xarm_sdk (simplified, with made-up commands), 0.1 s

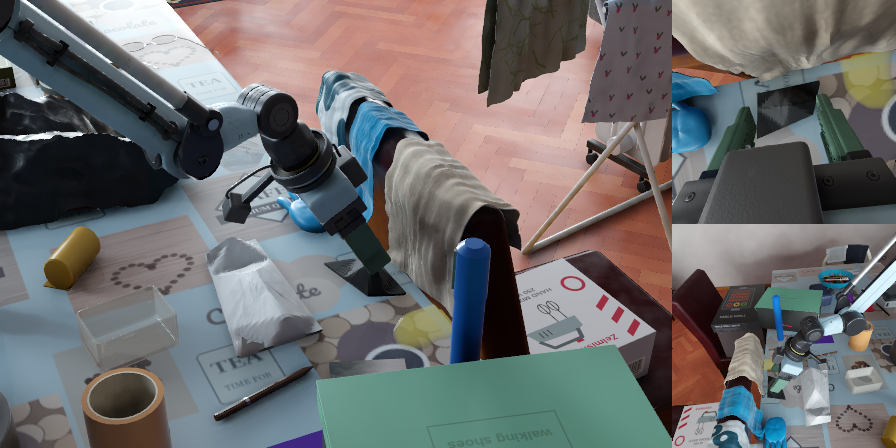R 435 226 719, 46 13 -88, 29 -96 0, 64. Camera 290 -704 1379, 10 82 -56, 99 -13 -1
arm.set_servo_cartesian([435.2, 225.9, 718.6, 179.7, -28.8, 16.8])
arm.set_gripper_position(579)

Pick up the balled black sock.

arm.set_servo_cartesian([447.9, 230.2, 701.6, 179.8, -28.8, 16.0])
